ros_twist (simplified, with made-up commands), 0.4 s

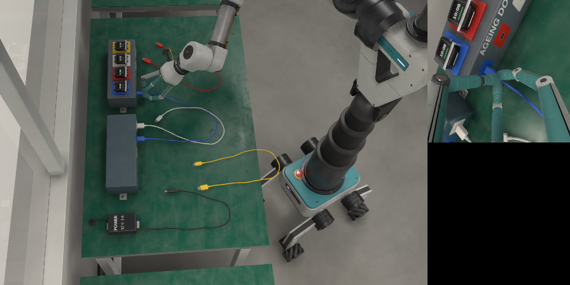R 582 -499 34, 54 -32 -78, -67 40 -62, 0, tips 0 -3 194, 6 0 201, -6 1 201. Base. Camera 941 398 1544, -28 -35 -89, -85 52 6

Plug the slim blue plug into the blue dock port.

twist: {linear: {x: -0.007, y: 0.003, z: -0.003}, angular: {x: 0.00, y: 0.00, z: 0.00}}
gripper: {position: 0.026}
thumb: {thumb_x: 0.000, thumb_y: 0.000, thumb_z: 0.000}
index: {index_x: 0.000, index_y: 0.000, index_z: 0.000}
middle: {middle_x: 0.000, middle_y: 0.000, middle_z: 0.000}
cmd_vel: {linear: {x: 0.001, y: -0.001}, angular: {z: 0.001}}
